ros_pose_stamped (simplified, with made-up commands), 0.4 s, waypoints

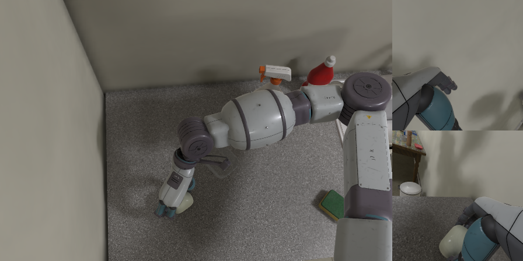R 452 -388 62, -7 3 -100, 44 90 0, 66, tips 22 14 153, 30 100 154, 5 101 154. L 367 212 770, 0 0 -100, -100 0 0, 119, tips 21 14 152, 30 -130 154, 6 -130 154. Camera 394 -171 1151, 4 -38 -92, -98 -19 3
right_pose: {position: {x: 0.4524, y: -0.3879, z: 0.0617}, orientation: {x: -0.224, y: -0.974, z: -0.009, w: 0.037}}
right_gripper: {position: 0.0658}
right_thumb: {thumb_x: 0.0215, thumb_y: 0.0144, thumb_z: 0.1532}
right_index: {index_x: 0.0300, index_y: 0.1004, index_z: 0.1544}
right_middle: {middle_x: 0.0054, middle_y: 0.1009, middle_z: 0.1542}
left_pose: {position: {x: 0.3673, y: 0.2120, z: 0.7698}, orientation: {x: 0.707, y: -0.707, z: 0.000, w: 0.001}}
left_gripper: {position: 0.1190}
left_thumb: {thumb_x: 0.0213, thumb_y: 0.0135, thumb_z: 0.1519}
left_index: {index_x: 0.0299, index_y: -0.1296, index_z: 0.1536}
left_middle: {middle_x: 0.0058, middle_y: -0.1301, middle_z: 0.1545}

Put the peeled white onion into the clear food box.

right_pose: {position: {x: 0.4439, y: -0.4051, z: 0.1101}, orientation: {x: -0.395, y: -0.918, z: -0.016, w: 0.043}}
right_gripper: {position: 0.0512}
right_thumb: {thumb_x: 0.0227, thumb_y: 0.0388, thumb_z: 0.1501}
right_index: {index_x: 0.0297, index_y: 0.0842, index_z: 0.1525}
right_middle: {middle_x: 0.0056, middle_y: 0.0909, middle_z: 0.1523}
left_pose: {position: {x: 0.3664, y: 0.2121, z: 0.7700}, orientation: {x: 0.707, y: -0.707, z: 0.000, w: 0.000}}
